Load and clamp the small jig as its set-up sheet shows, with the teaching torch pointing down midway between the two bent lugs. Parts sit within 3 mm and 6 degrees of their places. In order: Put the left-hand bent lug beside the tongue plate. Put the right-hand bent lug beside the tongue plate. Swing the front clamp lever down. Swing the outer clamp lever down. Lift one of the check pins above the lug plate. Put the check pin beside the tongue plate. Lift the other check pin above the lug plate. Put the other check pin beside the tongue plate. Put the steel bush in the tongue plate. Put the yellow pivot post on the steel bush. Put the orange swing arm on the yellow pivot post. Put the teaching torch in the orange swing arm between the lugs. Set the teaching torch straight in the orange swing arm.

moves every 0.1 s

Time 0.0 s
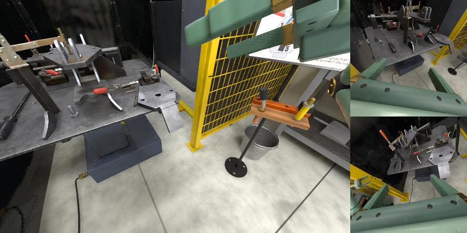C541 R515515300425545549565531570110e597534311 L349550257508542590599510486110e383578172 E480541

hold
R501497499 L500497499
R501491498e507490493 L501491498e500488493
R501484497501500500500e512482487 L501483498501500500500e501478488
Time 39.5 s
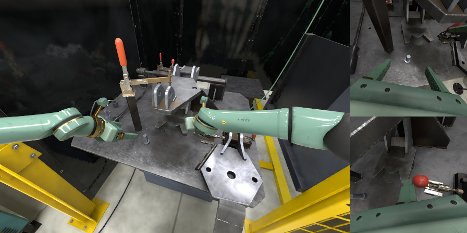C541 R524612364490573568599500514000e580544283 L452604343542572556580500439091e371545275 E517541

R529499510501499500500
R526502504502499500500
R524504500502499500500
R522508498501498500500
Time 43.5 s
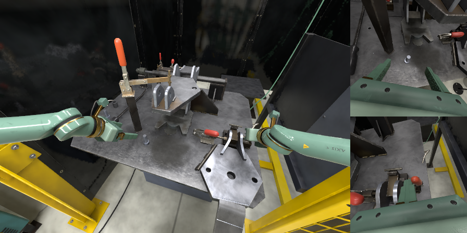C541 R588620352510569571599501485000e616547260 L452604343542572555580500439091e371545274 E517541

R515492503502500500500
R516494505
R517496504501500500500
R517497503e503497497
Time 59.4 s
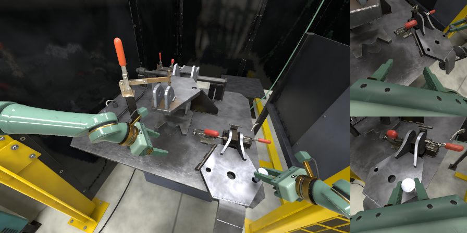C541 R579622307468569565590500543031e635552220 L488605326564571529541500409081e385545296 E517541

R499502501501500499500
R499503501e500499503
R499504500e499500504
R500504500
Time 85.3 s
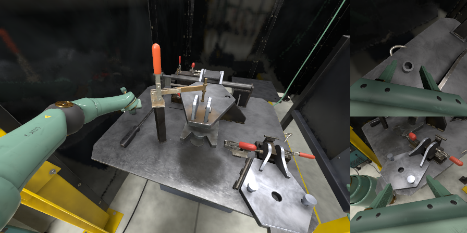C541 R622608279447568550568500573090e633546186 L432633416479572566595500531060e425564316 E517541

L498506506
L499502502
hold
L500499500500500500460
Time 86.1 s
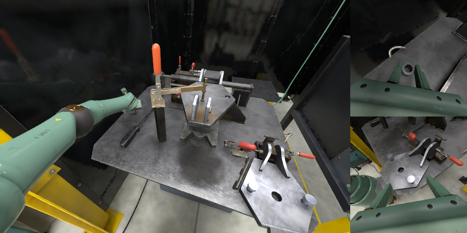C541 R622608279446568550568500573090e633546186 L432634418479572566595500531031e430566317 E517541

hold
hold
hold
L498488499
L496477497
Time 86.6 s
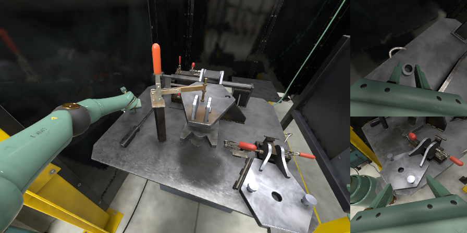C542 R622608279446568550568500573090e633546186 L431631418478572566595500531031e428565316 E517541

L496472491
R500500499 L499475485499501500500
L503481476497503500500
L508487467496504500500e468479492
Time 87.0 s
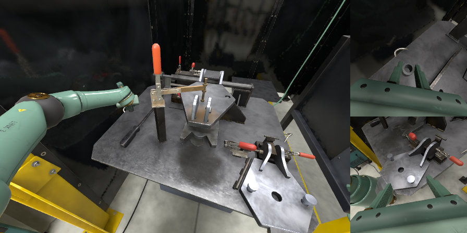C541 R622608279446568550568500573090e633546186 L432622409480573565596501528031e414556315 E517541

L513491456495505501500
L517494448493506502500
L519496442493507502500
L521498439493508501500
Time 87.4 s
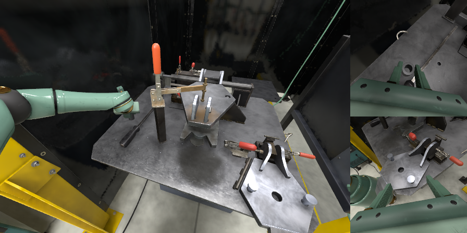C541 R622608279446568550568500573090e633546186 L440619386485578560598505518031e401548309 E517541

L523499439492508501500
L526499439492509501500e490491493
L530498442493510501500e495490497
L534497444494512501500
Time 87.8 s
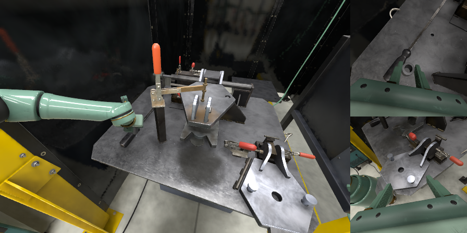C541 R622608279446568550568500573090e633546186 L452618361492584554600508503031e395544306 E517541

L538495448495513500500
L543494449496514499500
L546493452496516499500
L549492455497517499500e525494516
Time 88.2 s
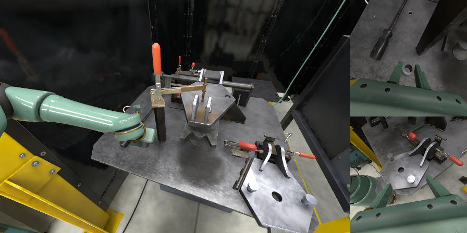C541 R622608279446568550568500573090e633546186 L471615340504587550598507480031e400543309 E517541

L552491459498518498500
L554490461498519497500
L556489463498520497500
L558488465499520496500e542497515
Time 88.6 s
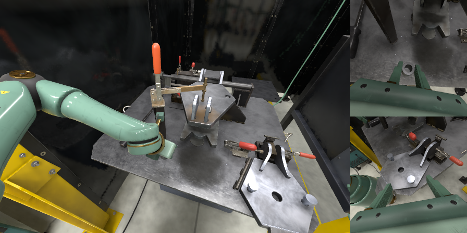C541 R622607279447568550568500573090e633546186 L495611323521587544588503453031e414542316 E517541

L560489466499521496500e545497513
L560490468500521496500e546500510
L560492470500520496500e547503507
L562493471500520495500e547505504
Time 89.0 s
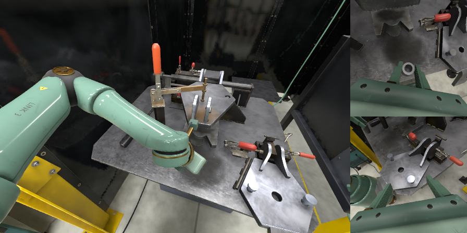C541 R622608279447568550568500573090e633546186 L521608310538586536571498429031e435542321 E517541

L563494473501520495500e546507501
L564496475501520495500e546508498
L564499477501519495500e544510495
L565501480502519494500e543513492
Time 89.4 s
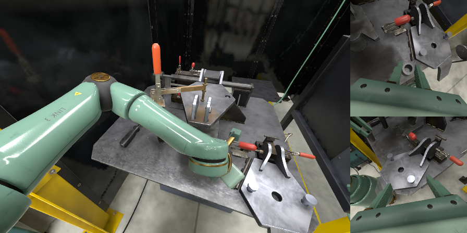C541 R622608279447568550568500573090e633546186 L549607300552582524547496412031e455545320 E517541

L565503484503519493500e541515489
L564506487503519493500
L563508489503518494500
L560510490503516494500
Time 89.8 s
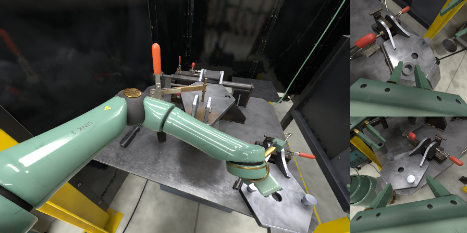C541 R622608279447568550568500573090e633546186 L576611295563577512522497402031e473552314 E517541

L551511492503513494500
L540512494503511495500
L528516495502508496500
L518519496501505497500
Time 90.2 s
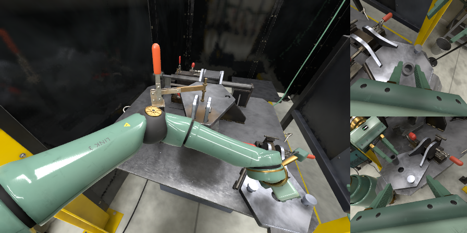C541 R622608279447568550568500573090e633546186 L592618293569572504507499400031e485559306 E517541

L509519498
L503518499500501499500
L500512500
L499505500
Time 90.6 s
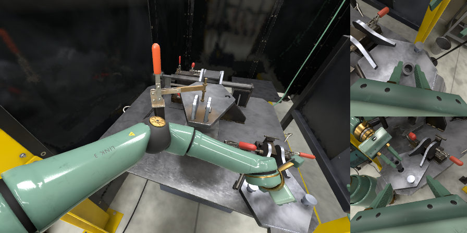C541 R622608279446568550568500573090e633546186 L594624293570572503505499400031e487565303 E517541

hold
L500500500
L500500500
hold
hold
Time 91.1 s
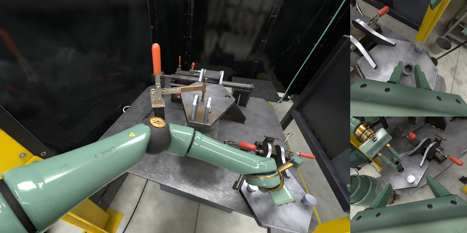C541 R622608279446568550568500573090e633546186 L594625293570572503506499400031e487565303 E517541

hold
L501501499
L503502498
L503503497
L502504497500501500500
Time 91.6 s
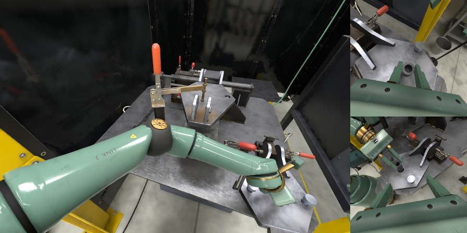C541 R622608279446568550568500573090e633546186 L595626292569572503506499400031e488566302 E517541

L501504499
L500504500
L499505500e501500499
L499505499
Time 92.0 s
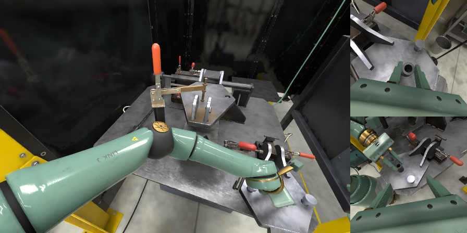C541 R622608279446568550568500573090e633546186 L595629292569572503505499400031e489567301 E517541

L500504499
L500504500
L499504500
L499505499
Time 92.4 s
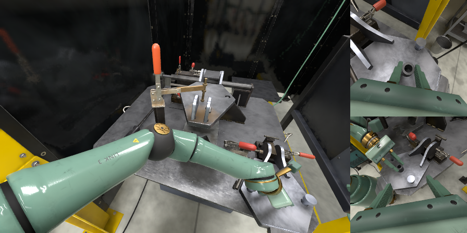C541 R622608279446568550568500573090e633546187 L595631292569572503505499400031e489568300 E517541

L499505499
L500505499
L500504500
L500504500
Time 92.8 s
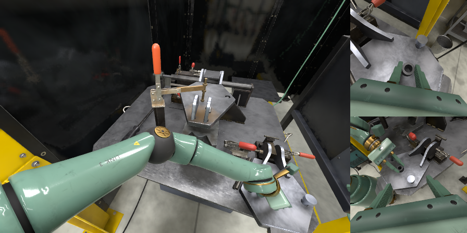C541 R622608279446568550568500573090e633546187 L595633292569572503505499400031e489570299 E517541

hold
L499500499
L499499500
hold
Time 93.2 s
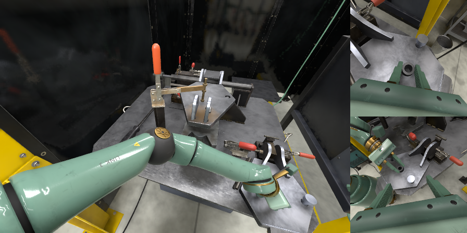C541 R622608279446568550568500573090e633546187 L595634292570572503505499400031e489570299 E517541

hold
hold
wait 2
L500499499500500500524
hold
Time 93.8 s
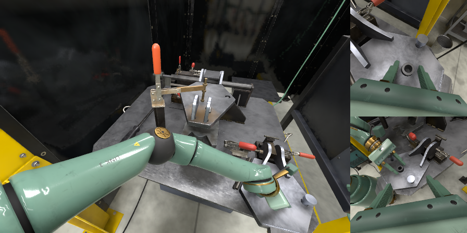C541 R622608279446568550568500573090e633546187 L595634292569572503505499400055e489570299 E517541

L499500500
L499500500
R498501505500501500493 L497496500
R493504516500503499500 L491488499
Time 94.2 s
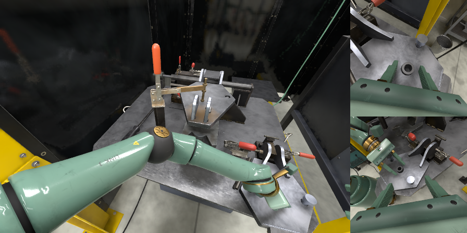C541 R621609281447568551569500572083e633546187 L594633292569572503505499400055e489570300 E517541

R488509531500506498485 L485479500
R483513545500508498500 L480472500
R479514551500509498492 L477469500
R479512547499510498500 L478468500500500500500
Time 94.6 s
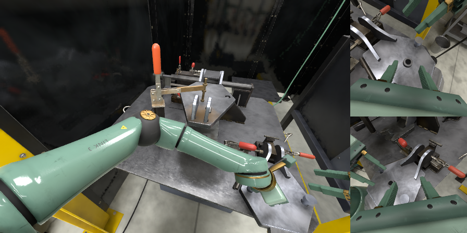C541 R613614300455570556577499564060e636545202 L585620292570572503505500400055e481564308 E517541

R481505535499510497500 L481469500500500500505
R486495515498508498500 L486473501
R489487500498506499500 L491477502500499500500
R492484489497504499500 L493479503
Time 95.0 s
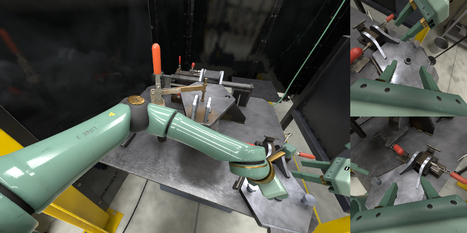C541 R608612305463573558583499555060e636543209 L580609292570571504506500400060e475556313 E517541

R495487487497503499500 L495484503e497485504
R498493493 L497492501e498490502
Le500498500
hold
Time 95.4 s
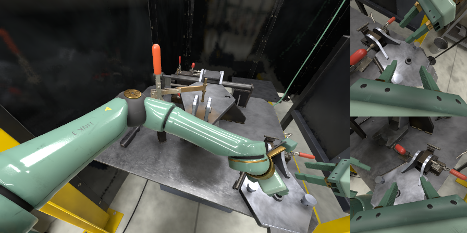C541 R607610303464574557585500553060e636542205 L579606293570571504506500400060e474553314 E517541

hold
B499500497
B497500489
B495500476
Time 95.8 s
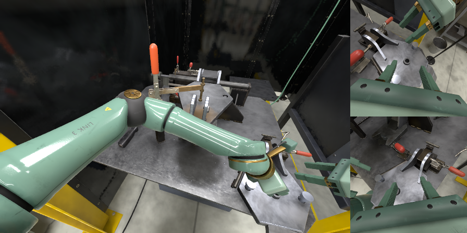C542 R607610303464574557584500554060e636542207 L579606293570571504506500400060e473553314 E517541

B492500462
R500499499 B488501450
B486501440
B485501433
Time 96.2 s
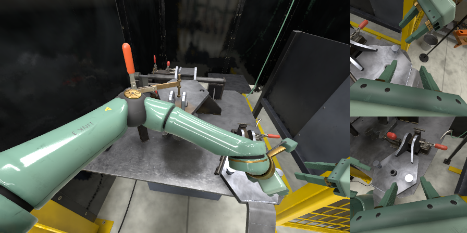C541 R607610303464574557584500554060e636542210 L579606293570571504506500400060e471553314 E517541

B484501429
B483501426
B483501427
R499499499 B484501430
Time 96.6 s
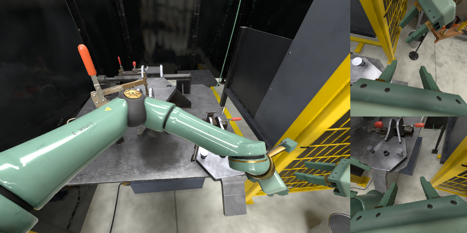C541 R607610303464574557584500554060e636542211 L579606293570572504506500400060e471553315 E517541

B485501437
B487501446
B490501456
B493500469
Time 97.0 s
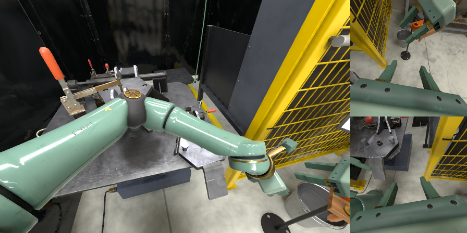C541 R607610303464574557584500554060e636542208 L579606293570572504506500400060e473553315 E517541

B496500483
hold
hold
hold
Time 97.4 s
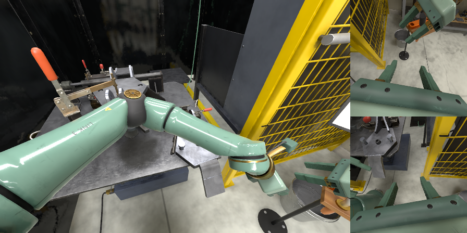C541 R607610303464574557584500554060e636542205 L579606293570571504506500400060e474553314 E517541

hold
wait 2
E499501
E484502
E456505
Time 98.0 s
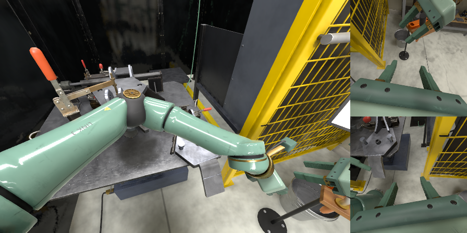C542 R606610304463574556584500555060e636542208 L578606294570571505507500400060e472553314 E516541

E422508
E394512
E381513
E388512
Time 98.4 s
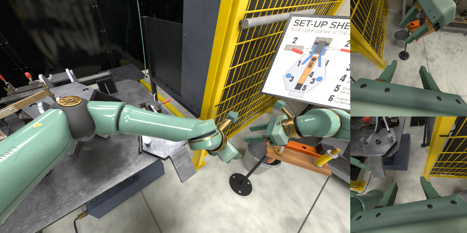C544 R568609339444574538556500583060e634541262 L546605319562571531545500411060e441552296 E494544

E412509
E447506
hold
hold
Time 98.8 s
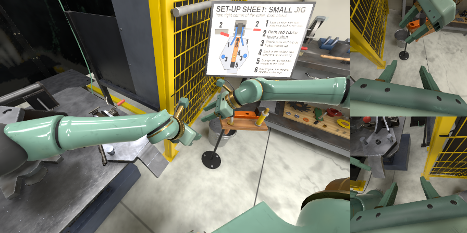C546 R532608355436574520529500596060e618541300 L517605329550571549570500428060e424551276 E476546

hold
hold
hold
hold
R503500498499506498500 L489496497500497500504
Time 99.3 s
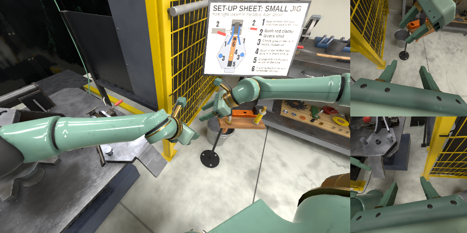C546 R531608355436574520529500596060e617541301 L516605329550572549571500429063e423551275 E476546

R506500495497512497500 L475492495500494500513
R509498493495518495500 L460488493500490500500
R512499492494523493500 L449485491500487500510
R513499492495526493500 L443484490499486500500e459485479
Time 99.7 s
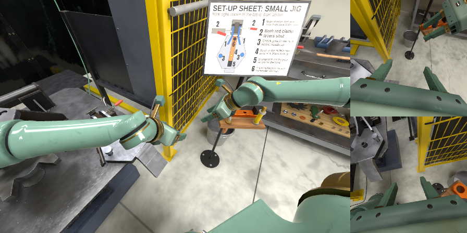C546 R535608352450581530556503583060e619540298 L497599326541571557581499442083e410548270 E476546

R514499492494526493500 L441483489499485500507e459483476
R514499492494526493500 L441484488500485501500e461485473
R515499493495527493500 L440485488500485501500e463487469
R517499494495527494500 L438486487499484500500e464488465
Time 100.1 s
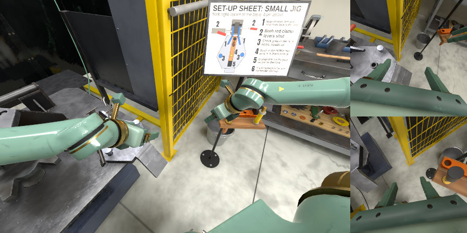C546 R542608349473588539584502554060e620540298 L471592320527572564592499461090e393542258 E476546

R520500495496527494500 L438487485499484500500e466489462
R523500498497527495500 L439489484500484501500e469491460
R525500500498528495500 L438490484500483501500e472492458
R526500501499527496500 L439492483500483500500e476494456
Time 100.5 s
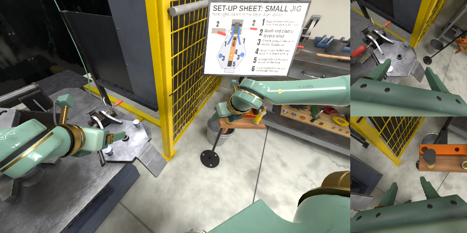C546 R552608348496591542599497516060e619539299 L444587313511572569599499485090e379538240 E476546

R528500503500527496500 L439492483500484501500e478495454
R530501506501528497500 L441493482500484501500e482497454
R531501507502528497500 L446495483500485500500e488499459
R533501509504528497500 L459495488500489501500
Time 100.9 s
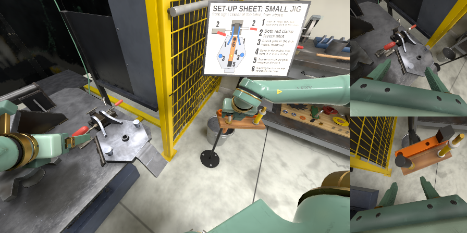C546 R565608351517589542596494474060e619539299 L420585306495571570600499507090e371537220 E476546

R533501509504527497500 L474497492500493501500
R534501511505527497500 L486498497500496500500
R534501511505527498500 L494499499500498500500
R535502511505527498500 L498500499
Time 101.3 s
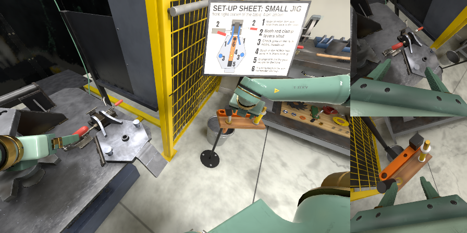C546 R580609356536586537578495437060e618540299 L415584305492571570599500512090e370537214 E476546

R534501511506527497500 L499500499
R534500510506526497500
R532501509505524498500
R525501507504519499500
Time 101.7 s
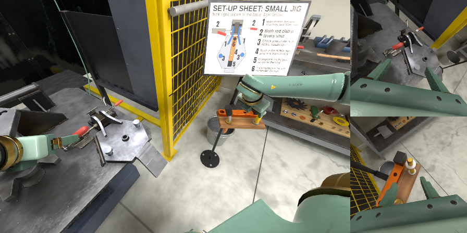C546 R594609360551582527549499413060e617540301 L414584305491571570599500512090e370537214 E476546

R517500505503513499500
R509499503501507499500
R503499501500503499500
R501500500
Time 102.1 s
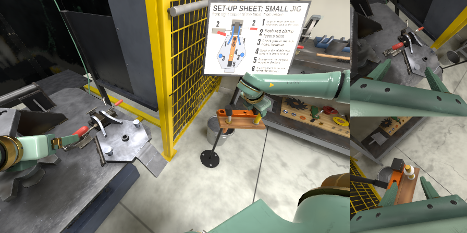C546 R597609361554581523540499408060e616540302 L414584305491571570599500512090e370537214 E476546

R501500499
hold
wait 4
R501499500
hold
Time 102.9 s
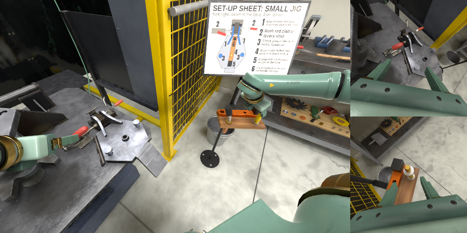C546 R598609361554581523540499408060e616540302 L414584305491571570599500512090e370537214 E476546

hold
hold
R506507500501500500500
R512515501
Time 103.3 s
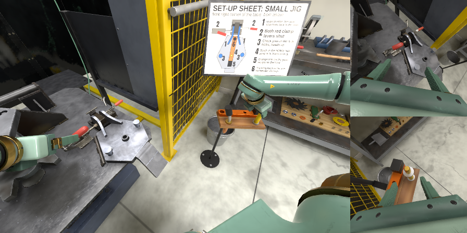C546 R600612362554581524540500408060e617540302 L414584305491571570599500512090e370537214 E476546

R515518503
R515518504500500501500
R513518504
R511517504
